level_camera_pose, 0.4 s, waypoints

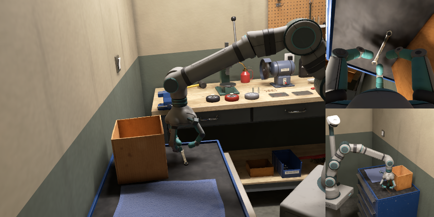R 33 505 1084, 0 100 0, -100 0 4, 39, tips 0 -29 161, 25 15 161, -26 15 161. Camera 1504, -3 29 96, 100 10 0
R508626521500600500400500504039t500500500i500500500m500500500

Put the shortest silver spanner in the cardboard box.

R507637520500600499400500492039
